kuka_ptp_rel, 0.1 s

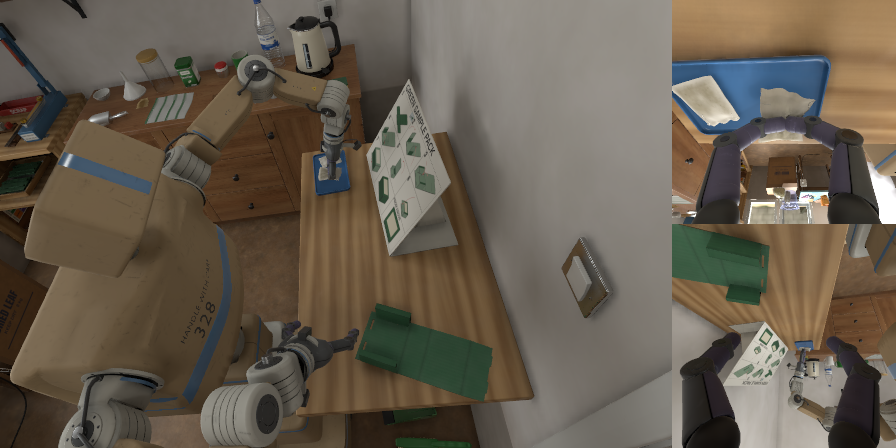R joints 94 44 -63 132 -70 10 19, 334 -89 209, 16 63 -76, -97 24 0, 103, tips 0 -60 146, 0 59 147. L joints 119 53 -143 82 -76 26 -156, 331 505 39, -24 -2 -97, 7 -100 0, 0, tips 0 8 130, 0 -4 131. Torso joints 479. Base. Camera 464 -380 922, -11 61 -79, 99 -3 -16

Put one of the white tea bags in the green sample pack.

R: PTP_REL {A1 0.00, A2 -0.03, A3 -0.02, A4 -0.06, A5 -0.01, A6 0.00, A7 -0.04}
R: GRIP(102.8)
L: PTP_REL {A1 0.61, A2 -0.08, A3 -0.02, A4 -0.15, A5 -0.70, A6 0.29, A7 -0.41}
L: GRIP(0.2)
